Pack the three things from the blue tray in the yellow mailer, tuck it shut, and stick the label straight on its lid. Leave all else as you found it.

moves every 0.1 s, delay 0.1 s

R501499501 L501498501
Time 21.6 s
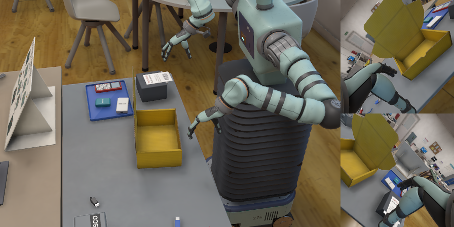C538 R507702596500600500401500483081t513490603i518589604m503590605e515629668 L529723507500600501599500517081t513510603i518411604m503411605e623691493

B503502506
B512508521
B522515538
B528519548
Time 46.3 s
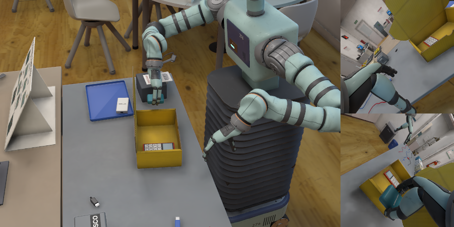C538 R486728561488599500509501400042t513511604i518566605m503566605e484704653 L539723483500600501594500534081t513510603i518411604m503411605e634691486

R505501462
R503500474
R501498487
R500498497
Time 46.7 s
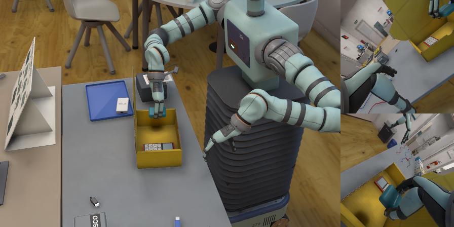C538 R488729543488599501508501400042t513511604i518566605m503566605e488703637 L539723483500600501594500534081t513510603i518411604m503411605e634691486

hold
hold
hold
hold
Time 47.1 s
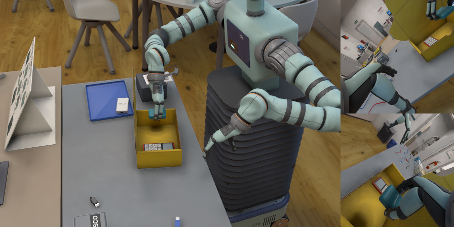C538 R488729542488599500508501400042t513511604i518566605m503566605e488703636 L539723483500600501594500534081t513510603i518411604m503411605e634691486

R501507501
R501517502
R500526502
R500532501
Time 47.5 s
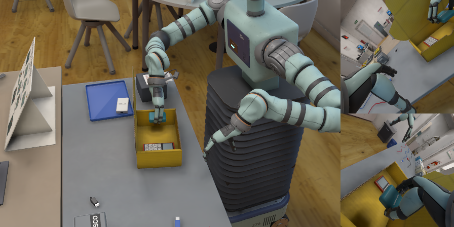C538 R488735542488599500508501400042t513511604i518566605m503566605e489705636 L539723483500600501594500534081t513510603i518411604m503411605e634691486

R501532501
R501530501
R501523501
R501514502
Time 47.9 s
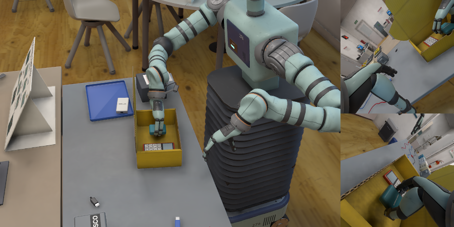C538 R488749542488599500508501400042t513511604i518566605m503566605e493713637 L539723483500600501594500534081t513510603i518411604m503411605e634691486

R501509502
R500508501
R500504501
hold
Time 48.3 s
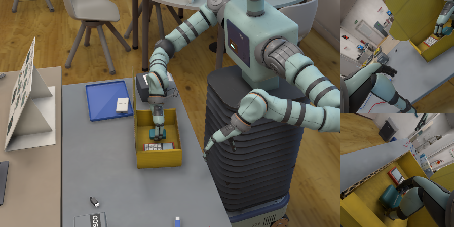C538 R488754542488599500508501400042t513511604i518566605m503566605e494716638 L539723483500600501594500534081t513510603i518411604m503411605e634691486

hold
Rt500509499i499494499m500496499
Rt500501500i500499500m500499500
Rt500499500i500501500m500501500
Rt500499500i500502500m500502500
Rt500499500i500502500m500503500
Rt500498500i500503500m500503500
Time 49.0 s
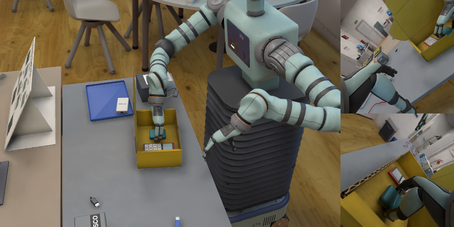C538 R488754542488599500508501400047t513508604i518568605m503568605e494716638 L539723483500600501594500534081t513510603i518411604m503411605e634691486

Rt500494500i500507500m500506500
Rt500495500
Rt500497500m500504500
hold
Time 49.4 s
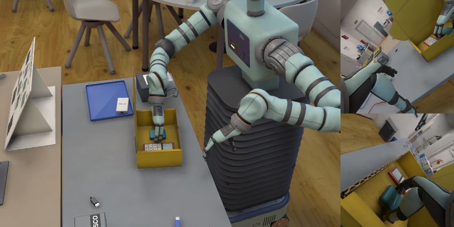C538 R488754542488599500508501400058t513504605i518575605m503574605e494716638 L539723483500600501594500534081t513510603i518411604m503411605e634691486

hold
R502499502
hold
hold
R500494501
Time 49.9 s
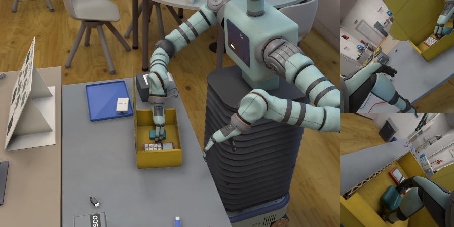C538 R489754542488599500508501400059t513504605i518575605m503575605e494716638 L539723483500600501594500534081t513510603i518411604m503411605e634691486

R500487501
R500476501
R500464501
R500456502
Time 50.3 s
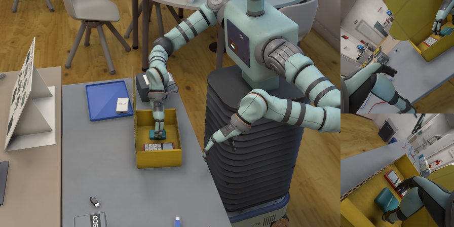C538 R488747542488599500508501400059t513503605i518575605m503575605e493714638 L539723483500600501594500534081t513510603i518411604m503411605e634691486

R501452505500502500500
R502459517500508500500
R503475534500517500500
R503488547500524500500e490500534
